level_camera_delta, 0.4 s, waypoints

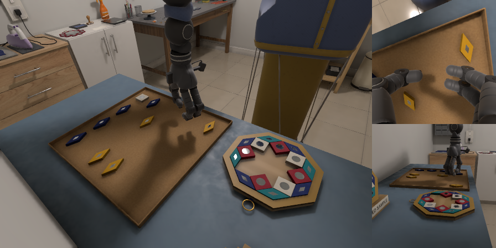R -25 409 557, 0 100 0, 48 0 -87, 43, tips 0 -34 159, 15 32 161, -15 32 160. Camera 461, -3 64 77, 100 5 0

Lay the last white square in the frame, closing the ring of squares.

R378511612501470500501t500500500i500501500m500501500
